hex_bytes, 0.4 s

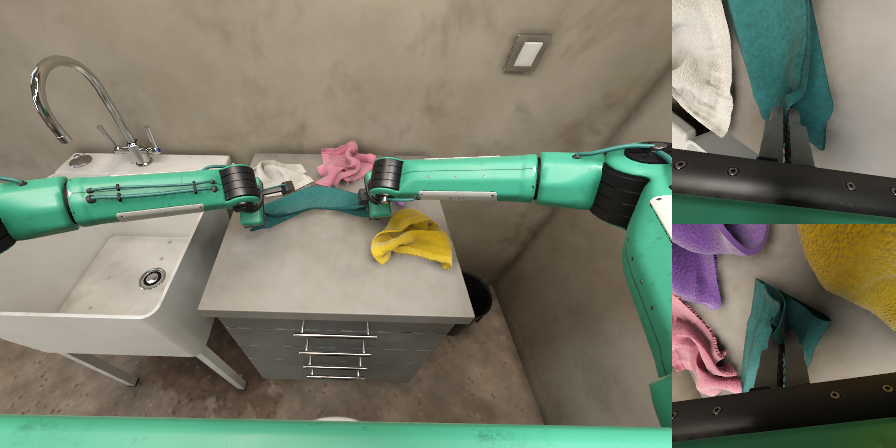R 95 561 560, -6 87 50, 10 50 -86, 3. L -202 558 530, -5 87 49, 9 49 -86, 3. Base. Camera 1458, 0 75 66, 100 0 0

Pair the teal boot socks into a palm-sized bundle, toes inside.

7FF806800800800800FFF80080B7FE800800800FDC800800800
